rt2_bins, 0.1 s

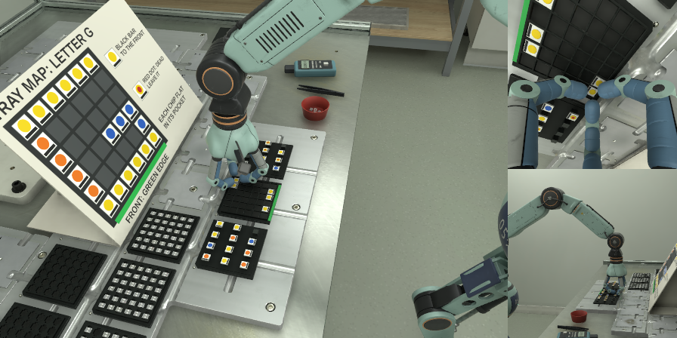R 565 -135 6, 1 0 -100, 96 -26 1, 15, tips 0 -15 132, 14 8 133, -14 8 133. Base. Camera 508 445 606, 3 -71 -70, -100 1 -5

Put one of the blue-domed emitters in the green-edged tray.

0 128 128 131 128 128 128 227 128 128 128 128 128 128 128 128 128 128 128 128
